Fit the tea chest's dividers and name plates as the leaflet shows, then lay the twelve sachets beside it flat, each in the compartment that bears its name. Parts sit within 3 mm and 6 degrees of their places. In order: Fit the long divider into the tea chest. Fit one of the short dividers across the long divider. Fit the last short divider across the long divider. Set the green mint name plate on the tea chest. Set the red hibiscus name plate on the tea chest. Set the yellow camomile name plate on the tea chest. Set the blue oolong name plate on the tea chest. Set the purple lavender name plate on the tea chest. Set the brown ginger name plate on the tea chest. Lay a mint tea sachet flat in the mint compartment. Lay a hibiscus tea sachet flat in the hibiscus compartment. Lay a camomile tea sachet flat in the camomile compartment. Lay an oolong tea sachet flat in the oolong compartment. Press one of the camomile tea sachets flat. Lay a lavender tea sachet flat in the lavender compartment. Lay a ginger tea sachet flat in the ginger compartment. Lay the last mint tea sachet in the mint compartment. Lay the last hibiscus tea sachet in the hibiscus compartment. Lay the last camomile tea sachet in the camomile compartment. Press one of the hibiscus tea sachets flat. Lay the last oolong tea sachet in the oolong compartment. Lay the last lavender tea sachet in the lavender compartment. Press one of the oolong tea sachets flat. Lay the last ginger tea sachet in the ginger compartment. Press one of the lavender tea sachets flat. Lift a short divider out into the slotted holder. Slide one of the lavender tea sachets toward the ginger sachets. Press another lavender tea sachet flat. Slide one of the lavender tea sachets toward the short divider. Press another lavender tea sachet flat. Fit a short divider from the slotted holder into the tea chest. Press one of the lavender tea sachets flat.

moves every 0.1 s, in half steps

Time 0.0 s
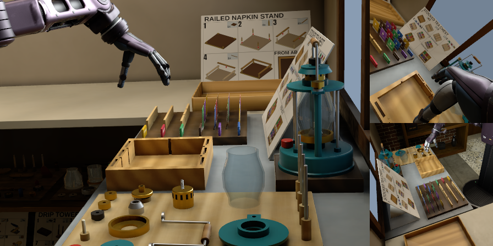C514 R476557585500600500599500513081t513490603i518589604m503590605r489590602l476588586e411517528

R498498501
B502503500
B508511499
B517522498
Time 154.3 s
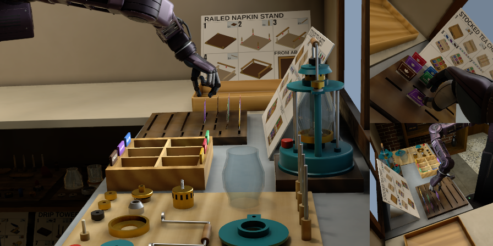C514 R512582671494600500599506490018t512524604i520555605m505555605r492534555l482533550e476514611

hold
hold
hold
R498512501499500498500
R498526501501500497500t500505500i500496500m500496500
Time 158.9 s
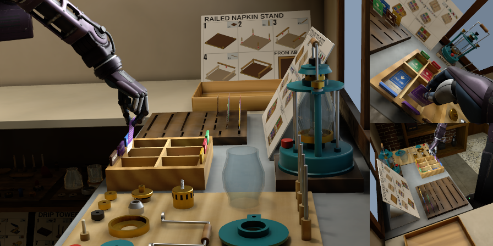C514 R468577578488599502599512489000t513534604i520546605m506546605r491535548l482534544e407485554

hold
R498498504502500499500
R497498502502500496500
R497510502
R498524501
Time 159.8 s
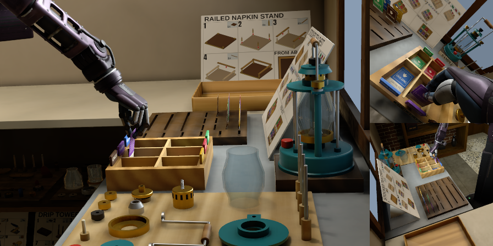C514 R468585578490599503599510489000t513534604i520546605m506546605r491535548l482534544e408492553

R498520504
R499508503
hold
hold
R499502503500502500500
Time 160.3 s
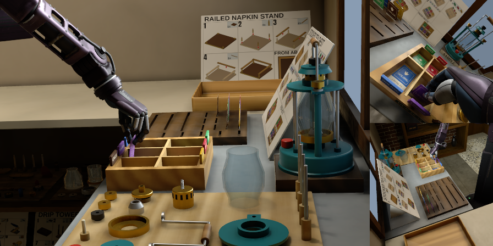C514 R468588578490599503599510489000t513534604i520546605m506546605r491535548l482534544e409495553

R499506503
hold
Rt501505498i500497499m499497499
R501502502t500502500i500499500m500499500
Rt500499500i500501500m500501500
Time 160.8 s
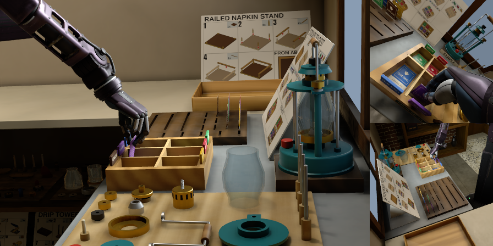C514 R468589578490599503599510488001t513533605i520547605m506546605r491535548l482534544e409495553

Rt500497500i500503500m501503500
Rt500495500i500505500m500506500
Rt500490500i500509500m500509500r500499502l500499502
Rt500492500i500506500m499506500r500498503l501498503
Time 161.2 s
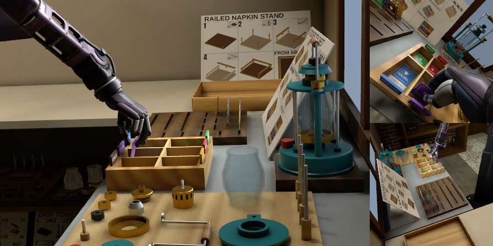C514 R468589578490599503599510488011t513529605i520552605m506552605r491535549l482534544e409495553

Rt500495500i500503500r500497503
Rr500499504l501499502
hold
Rr500501503l500500501
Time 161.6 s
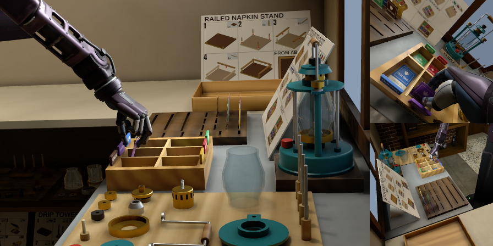C514 R468589578490599503599510488019t513524605i520555605m505555605r492533553l482532548e409495553

R501496502l500500501
R501490502l500500501
R502476503r500500501l500500501
R504462509l500500501
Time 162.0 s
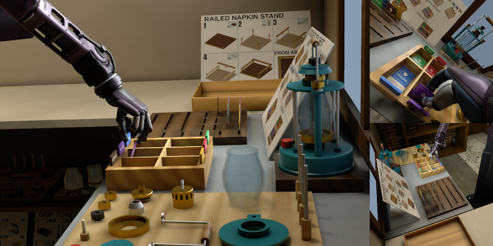C514 R468586578490599503599510488019t513523605i520555605m505555605r492534555l482532549e408494553

R516458535
R531464566497500499500l500500501
R546476594
R554486606497498499500
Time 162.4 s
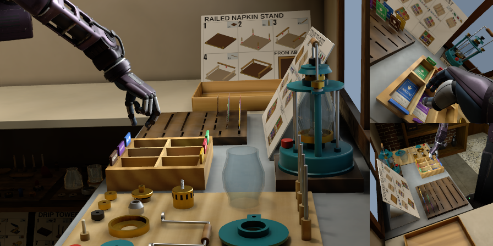C514 R474580591490600502599510488019t513523605i520555605m505555605r492534555l482532550e414493554

R554494610497498499500
R554496613496498500500
R553498611
R553498611496500498500
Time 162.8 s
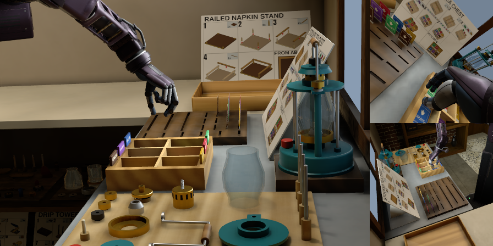C514 R483579609490600500599510488019t513523605i520555605m505555605r492534555l482532550e435499560

R552498610496500498500
R554496610
R554498610497498499500e603514586
R554498610497498499500
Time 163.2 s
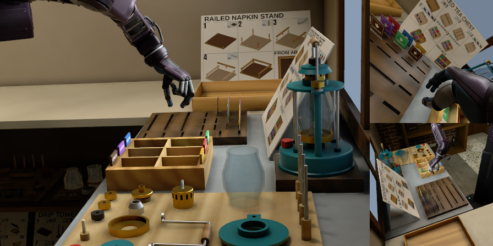C514 R494579632491600497599509489019t513523605i520555605m505555605r492534555l482532550e456503574

R553498608496498498500
R552498610496500498500
R552498610496500498500
R550496611
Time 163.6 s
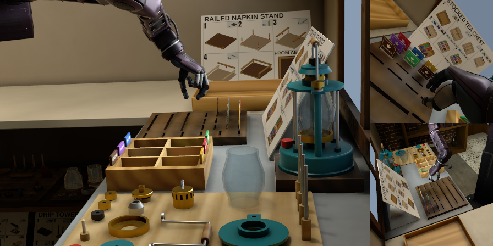C514 R504579652492600495599508489019t513523605i520555605m505555605r492534555l482532550e471505593

R549498609497498499500e547500606
R550498608497498499500e543486618
R551498605496498498500e533488617
R550498603e522500612
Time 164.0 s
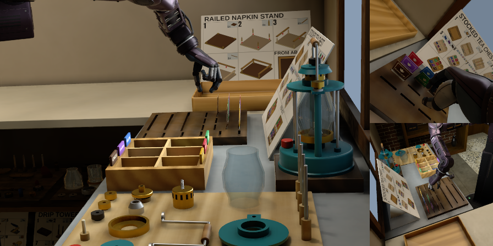C514 R514579672492599492599507489019t513523605i520555605m505555605r492534555l482532550e479504615

R543504596496500498500e510512601
R539508587e505518599
R532514568
R521518548
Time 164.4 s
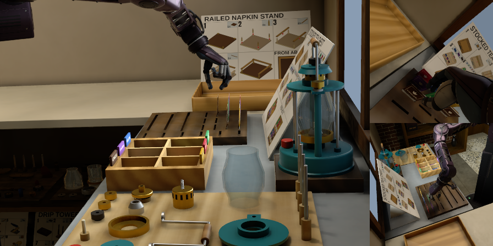C514 R522581688492599491599507489019t513523605i520555605m505555605r492534555l482532550e480507634

R510514522
R503506508
R498500501
hold
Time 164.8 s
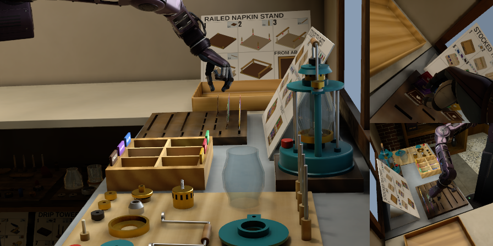C514 R523583689493599491599506489019t513523605i520555605m505555605r492534555l482532550e479509638

hold
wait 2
R494498499
R493498497
hold
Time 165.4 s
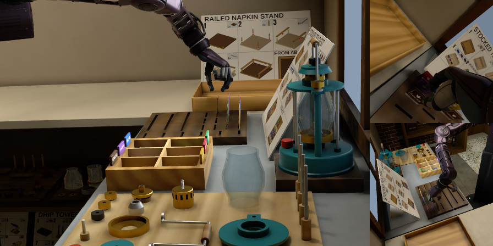C514 R522583689493599491599506489019t513523605i520555605m505555605r492534555l482532550e479509637

R497498499
hold
hold
R498512501
R498526501499498498500t500506500i500495500m500496500
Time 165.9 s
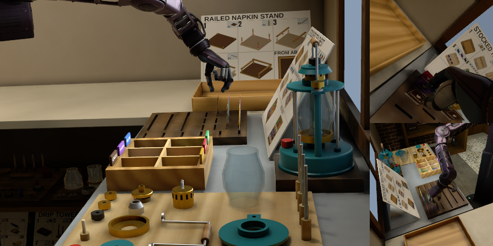C514 R522584689493599491599506489019t513524605i520555605m505555605r492534555l482532550e479509637

R498534501
R498530501t500506500i500494500m500496500
R498520501t500506500i500494500m500495500
Rt500506500i500494500
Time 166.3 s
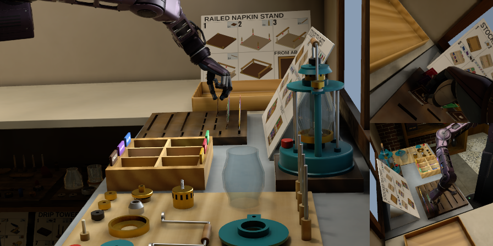C514 R522589689493599490599506490007t513530605i520548606m505550605r492534555l482532550e479513639

Rt500506500i500494500m500495500
Rm500495500
Rt500501499i499499499m500495500
R497496499498500501500t500505499i499496499m500500499
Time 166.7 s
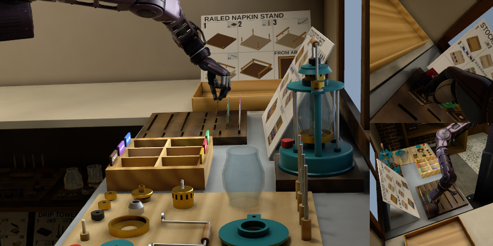C514 R522589689493599491599506490001t513532606i520545606m505545606r492534555l482532550e479513639

R497484499t501511497i499494498m500499499r500500499l501501499
R496468498t501513496i499493498m500499498r500500497l501500498
R490458485m500497499
R482456464m500496498l500500498e507464448
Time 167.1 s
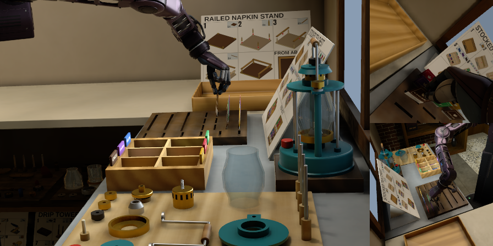C514 R522585688493599490599506490000t513534605i521545606m505547605r492534553l482533548e479510637

R469464434r500500498l500500498e506462425
R459472410501500502500r500500498
R452482396m499495498r500500498l501501498
R448486390
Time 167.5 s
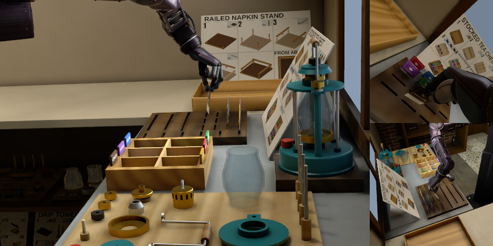C514 R516579673493599491599506490000t512534605i521544606m506547605r492533551l482533546e479504620

R447490389499500503500r500501498l500501498
R448490390
R448490390e457488392
R450490392e448488393
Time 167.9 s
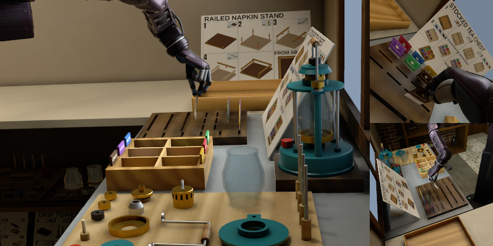C514 R505577650492599491599507490000t512534605i521544606m505546605r492534549l482534544e473502598

R448492390499502503500t502511497r500501499l500501499e439488394
R448492390
R448492390
R450490392499500503500
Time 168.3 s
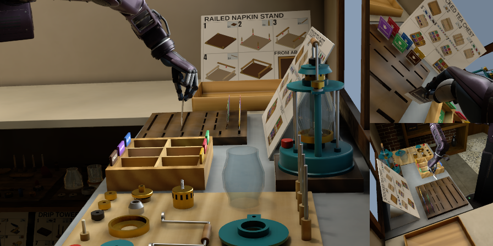C514 R496576629491599491599508489000t512534606i521544606m505546605r492535548l482535543e460501578

R450492392
R450492392
R450492392
R450490389
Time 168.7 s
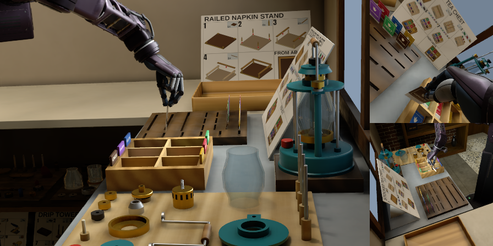C514 R487574608490599491599509490000t512534606i521544606m505546605r492535548l482535543e438502562

R451490391499500503500
R451492391
R451492394499502503500
R452492393e386476485
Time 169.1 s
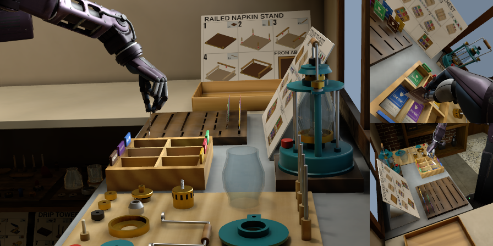C514 R477572587488599491599511489000t512534606i521544606m505546605r492535548l482535543e414499554

R452494396e396472493
R453498397e415466500
R457506404e438466504
R463512412e458472505
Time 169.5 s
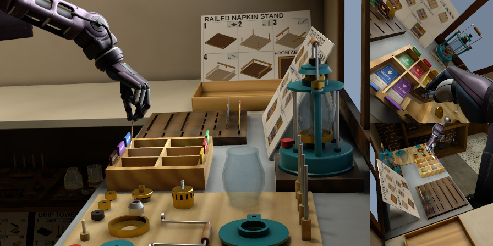C514 R469573568488599491599511489000t512534606i521544606m505546605r492535548l482535543e397493553

R472522437499500503500t503511496e476490504
R482528461e491502501
R492522484e504506500
hold
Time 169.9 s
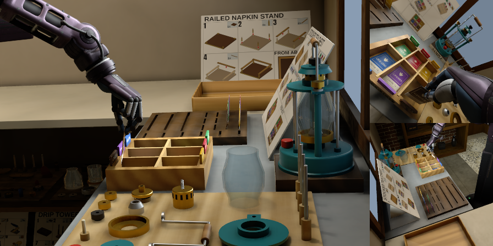C514 R466577560487599492599512489000t513534605i521544606m505546605r492535548l482535543e394493554

hold
hold
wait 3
R503500505
hold
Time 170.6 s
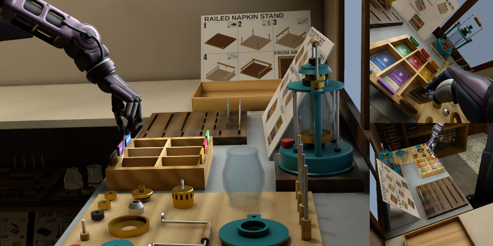C514 R466577560487599491599512489000t513534605i521544606m505546605r492535548l482535543e394492554

R503500505
hold
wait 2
R500498504497508499500
R499496506496516498500
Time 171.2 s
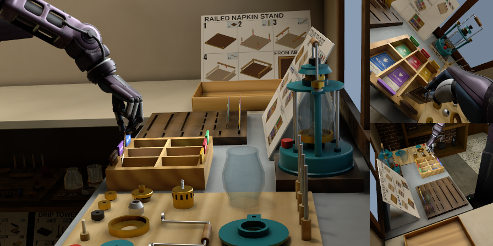C514 R466577560487599491599512488000t513534605i521544606m505546605r492535548l482535543e394493554

R499496506494522499500
R498498504494520499500
R500510504
R500526504
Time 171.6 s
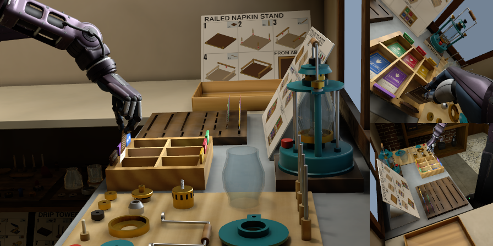C514 R466577561487599490596510476000t513534605i521544606m505546605r492535548l482535543e393497554

R502540503500496500500
R502546503500494500500m500494497
R500542504500494500500
R499534506
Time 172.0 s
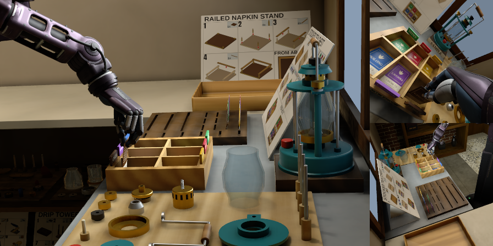C514 R466584561487599490597510478000t513534605i521544606m506546605r492535548l482535543e395502554

R498520504498498501500
R499508503
hold
hold
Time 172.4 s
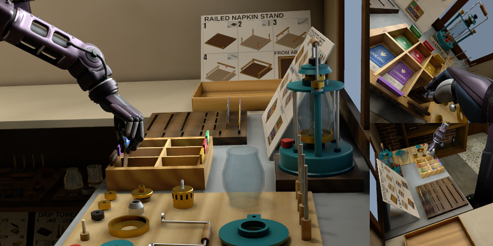C514 R466588561487599489597510479000t513534605i521544606m506546605r492535548l482535543e396503554

R501500502501498502500
R502500499
R502502499503498501500
hold
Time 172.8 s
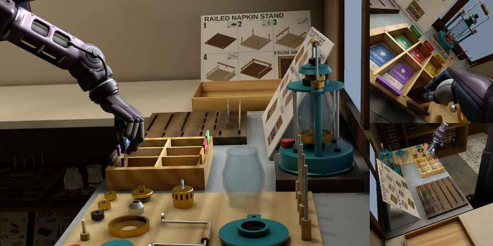C514 R466588561487599490597511480000t513534605i521544606m506546605r492535548l482535543e396503554

hold
R500500504t502509497i498495498m499496498
Rt501503499i499498499m500499499
R502500503t500499500i500501500m500501500
Rt500497500i500504500m500503500
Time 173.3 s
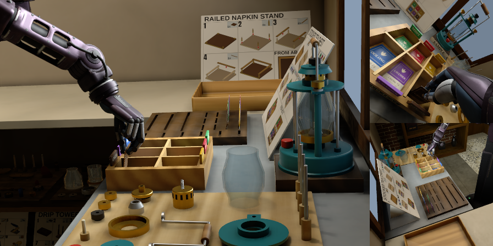C514 R466588561487599490597511480001t513532605i521545606m506546605r492535548l482535543e397503554

Rt500495500i501506501m500505500
Rt500489499i500514500m500511500r500500502l500500502
Rt500492499i499509499m500507500l500500503
Rt500496499i498504498m500503500r500499505l500499503
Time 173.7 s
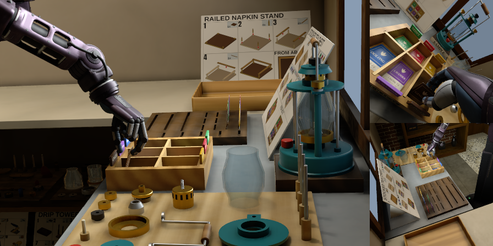C514 R466588561487599490597511480020t513523605i521556606m506556605r492535550l482535546e397503554

Ri499499499l501497503
Rr500499504l501498503
hold
R501496502
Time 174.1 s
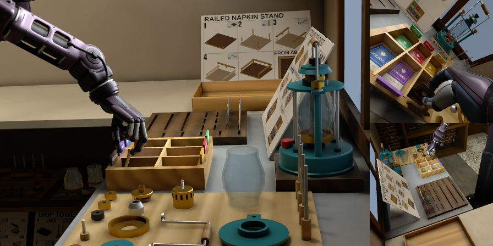C514 R466588561487599490597511480019t513524604i520555605m506555605r492534555l482532549e397503554

R502490503r500500501l500500501
R502476503
R504462509
R518458536500498500500e506488498
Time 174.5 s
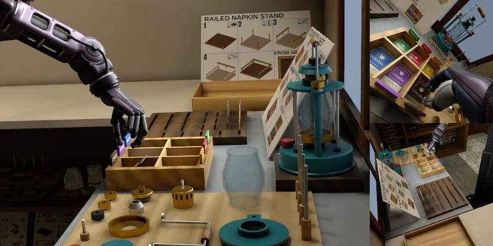C514 R467583561487599490597511480019t513524604i520554605m506555605r492534555l482532550e396500553

R536464567
R554476591502498499500
R562486603503498498500
R562494607503498498500
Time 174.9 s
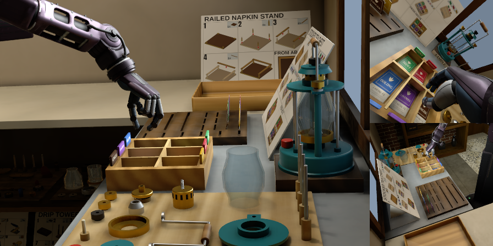C514 R475579575487599491598511482019t513524604i520554605m506555605r492534555l482532550e405502553

R560498609503498498500
R560498609503498498500
R561498606503496498500e625490531
R562498607503496498500e627484542
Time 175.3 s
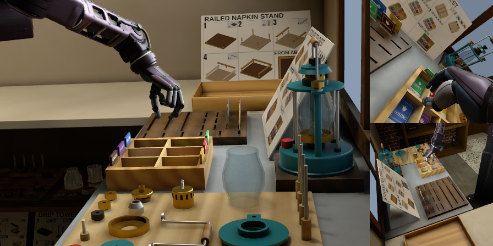C514 R486579595489599493598510483019t513524604i520554605m506555605r492534555l482532550e426504557

R560500609503498498500e625486553
R560498609503498498500
R559498607503498498500
R559498607503498498500
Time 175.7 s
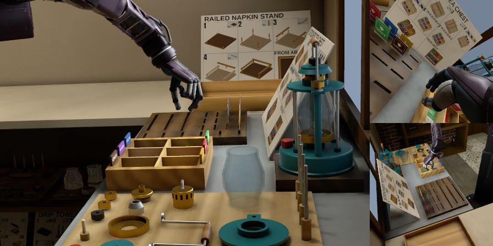C514 R499579618490599495598509485019t513524604i520554605m506555605r492534555l482532550e449501569

R558498605505498497500
R558498605
R559498607504496495500
R559498607
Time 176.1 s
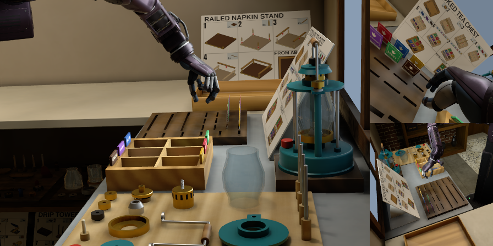C514 R511579638492600497599507487019t513524604i520554605m506555605r492534555l482532550e465501585

R558498605503496498500
R557498604503498498500e551502598
R556500602505498497500e542502594
R553502594e535508594
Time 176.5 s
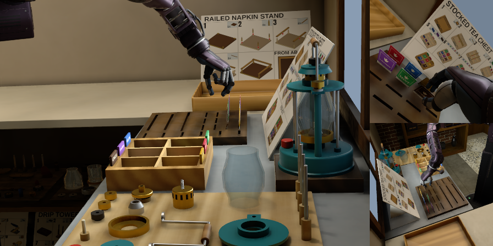C514 R521579655493600499599507488019t513524604i520554605m506555605r492534555l482532550e475501603

R548508586502498496500e526512588
R536514567502498496500
R523518547
R510514522
